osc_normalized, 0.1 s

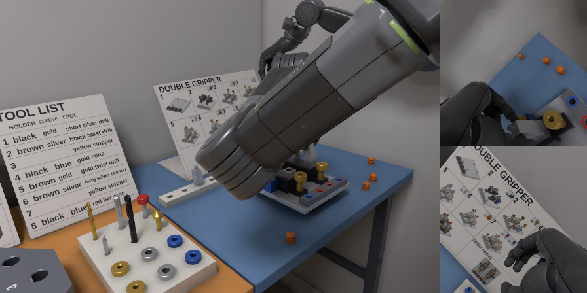R 654 -16 252, 0 0 -100, 90 43 0, 20, tips 15 29 124, 24 64 126, 6 65 125, -10 41 66, -21 39 59. L 414 44 135, 15 4 -99, -23 97 1, 8, tips 15 -29 124, 16 -61 126, 6 -45 63, -10 -43 56, -22 -42 51. Base. Camera -157 584 425, 84 -42 -36, -46 -89 -4

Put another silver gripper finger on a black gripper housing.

[0.000, 0.000, 0.000, 0.000, 0.000, 0.000, 0.57, 0.000, 0.000, 0.000, 0.000, 0.000, 0.000, 0.000, 0.000, 0.000, 0.000, 0.000, 0.000, 0.000, 0.000, 0.000, 0.000, 0.000, 0.000, 0.000, 0.000, 0.000, 0.79, 0.002, 0.006, 0.001, 0.000, -0.006, 0.001, 0.000, 0.000, 0.000, 0.000, 0.000, 0.000, 0.000, 0.000, 0.000, 0.000, 0.000, 0.000]
